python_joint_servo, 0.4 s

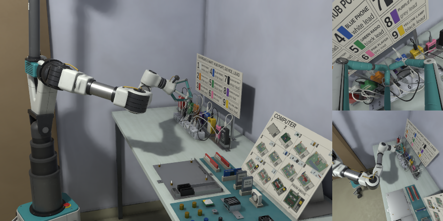R joints 74 56 -83 112 12 -75 -117, 769 -336 187, 84 -31 -45, -53 -25 -81, 1, tips 0 -5 166, 8 5 167, -6 2 166. Torso joints 293. Base. Camera -624 -1906 796, 58 76 -31, 80 -60 1
arm.servo_j([1.295, 0.984, -1.444, 1.958, 0.211, -1.312, -2.040])
arm.gripper.move(0.001)
arm.move_thumb(0.000, -0.005, 0.166)
arm.move_index(0.008, 0.005, 0.167)
arm.move_middle(-0.006, 0.002, 0.166)
torso.move(0.293)
base.move(0.000, 0.000, 0.000)

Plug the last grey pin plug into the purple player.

arm.servo_j([1.214, 0.801, -1.502, 1.551, -0.169, -1.080, -1.855])
arm.gripper.move(0.000)
arm.move_thumb(0.000, -0.002, 0.164)
arm.move_index(0.002, 0.001, 0.163)
arm.move_middle(-0.001, 0.001, 0.164)
